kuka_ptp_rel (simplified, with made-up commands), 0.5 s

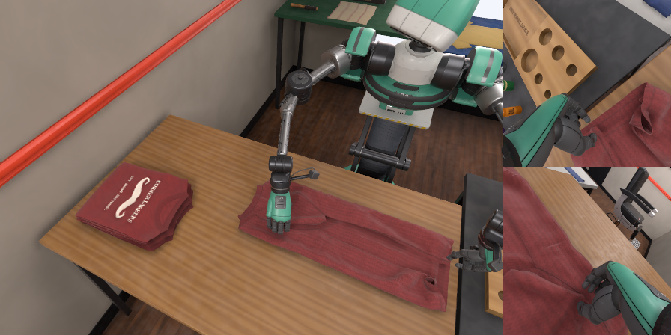R joints 94 31 -97 48 98 -51 -5, 701 -233 835, -15 -1 -99, 93 34 -14, 25, tips 15 27 124, 21 67 125, 4 67 125, -13 67 121, -27 69 109. L joints 83 36 -68 56 70 -97 103, 621 282 846, -10 -55 -83, -2 -83 55, 11, tips 15 -28 124, 15 -66 126, 6 -43 74, -10 -40 66, -22 -39 60. Torso joints 212. Base. Camera 1256 -60 1746, -60 -31 -74, -43 90 -3

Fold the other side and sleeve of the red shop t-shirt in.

R: PTP_REL {A1 5.68, A2 11.62, A3 -4.14, A4 20.60, A5 -15.34, A6 10.52, A7 20.08}
R: GRIP(25.3)
L: PTP_REL {A1 3.52, A2 -2.41, A3 -2.12, A4 1.08, A5 -4.84, A6 -2.32, A7 1.39}
L: GRIP(11.2)
